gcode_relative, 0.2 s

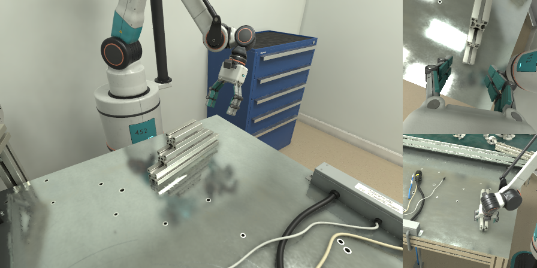R 443 197 139, 10 -47 -88, -98 -21 0, 86. Camera 1012 -310 505, -68 50 -54, 59 81 0

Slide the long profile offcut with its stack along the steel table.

G91 G1 X-1.6 Y7.1 Z12.6
